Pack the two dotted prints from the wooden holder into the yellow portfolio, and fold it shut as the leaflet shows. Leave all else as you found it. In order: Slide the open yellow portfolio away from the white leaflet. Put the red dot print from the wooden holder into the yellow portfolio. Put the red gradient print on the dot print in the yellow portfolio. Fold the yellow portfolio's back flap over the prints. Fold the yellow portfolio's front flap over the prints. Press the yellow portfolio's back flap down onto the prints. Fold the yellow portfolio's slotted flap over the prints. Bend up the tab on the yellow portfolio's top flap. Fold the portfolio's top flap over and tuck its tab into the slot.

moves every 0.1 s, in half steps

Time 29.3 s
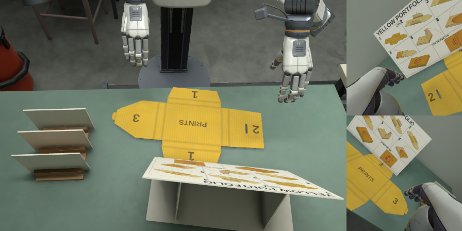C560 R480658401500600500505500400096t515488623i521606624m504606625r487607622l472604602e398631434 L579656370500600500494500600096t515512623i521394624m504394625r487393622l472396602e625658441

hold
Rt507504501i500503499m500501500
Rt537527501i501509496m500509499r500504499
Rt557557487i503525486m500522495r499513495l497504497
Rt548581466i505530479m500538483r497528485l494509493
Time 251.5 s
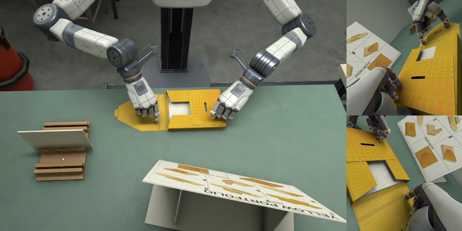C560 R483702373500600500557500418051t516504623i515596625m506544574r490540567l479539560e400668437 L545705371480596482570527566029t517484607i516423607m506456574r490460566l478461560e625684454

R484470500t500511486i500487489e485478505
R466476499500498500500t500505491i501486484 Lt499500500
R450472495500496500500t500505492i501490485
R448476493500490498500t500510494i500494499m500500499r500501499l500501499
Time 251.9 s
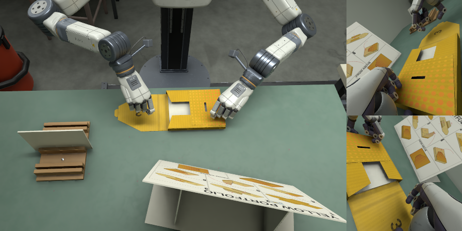C560 R477696373500600499558499419033t516513610i516579610m506544574r490540567l479539560e396663439 L545705371480596482570527566030t516484607i516423607m506456574r490460566l478461560e625684454

R456486494500482500500t500502497i499500499m500499500 Li499499501
R464498495500472500500t500503501i500496498m500500499
R470506495500466500500t500497500i500501496m500500501
R472510495500462500500
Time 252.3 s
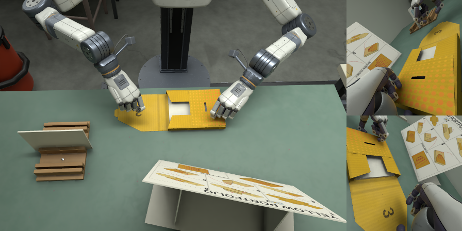C560 R469695372500600499571499430026t516518608i516576608m506544574r490541566l479540559e392662443 L545705371480596482570527566030t516484607i516422607m506456574r490460566l478461560e625684454

R473510493500462500500 Li499499501
R473510493500462500500
R472512495502462500500 Li499498501
R472512495502462502500
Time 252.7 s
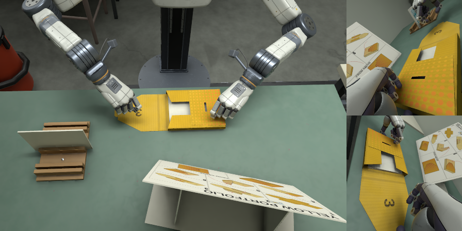C560 R464696371501600500587499451029t516516607i516578608m506544575r490541566l479540559e392662444 L545705371480596482570527566030t516484607i516422608m506456574r490460566l478461560e625684454

R473510493500464502500
R474508494500466500500
R478510496500468500500
R484518496500476500500
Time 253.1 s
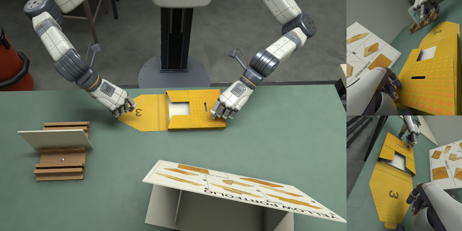C560 R459698370500600500596500473029t516516607i516578608m506544575r490541566l479540559e393663442 L545705371480596482570527566030t516484607i516422608m506456574r490460566l478461560e625684454

R490528497500484502500
R494532497
R500530500
R500522500
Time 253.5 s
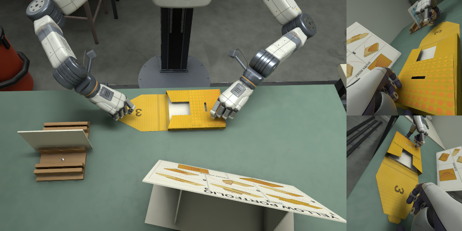C560 R457704370500600500598500480029t516516607i516578608m506544575r490541566l479540559e394665442 L545705371480596482570527566030t516484607i516422608m506456574r490460566l478461560e625684454

hold
hold
hold
R500514498500500496500
